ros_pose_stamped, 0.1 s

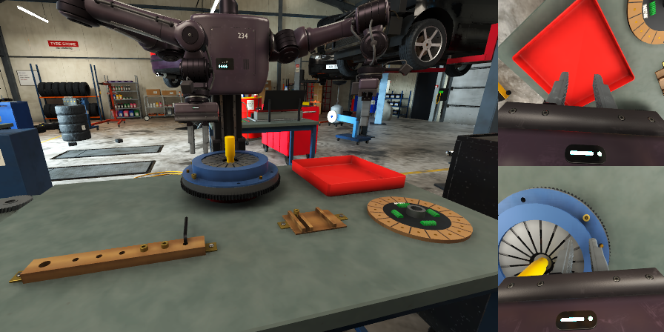R 427 -152 988, 23 -3 -97, -17 -99 0, 23. L 432 346 1045, 0 0 -100, 77 -64 0, 37. Base. Camera 1073 -163 1135, -93 21 -29, 23 97 -1
right_pose: {position: {x: 0.4274, y: -0.1524, z: 0.9884}, orientation: {x: 0.990, y: -0.085, z: 0.115, w: 0.008}}
right_gripper: {position: 0.0235}
left_pose: {position: {x: 0.4324, y: 0.3463, z: 1.0451}, orientation: {x: -0.905, y: -0.425, z: 0.002, w: 0.000}}
left_gripper: {position: 0.0367}
base: {forward: 0.0000, left: 0.0000, turn_left: 0.000}

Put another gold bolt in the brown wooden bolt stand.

right_pose: {position: {x: 0.3676, y: -0.1251, z: 0.9879}, orientation: {x: 0.990, y: -0.089, z: 0.110, w: 0.010}}
left_pose: {position: {x: 0.4325, y: 0.3461, z: 1.0452}, orientation: {x: -0.905, y: -0.425, z: 0.001, w: 0.000}}
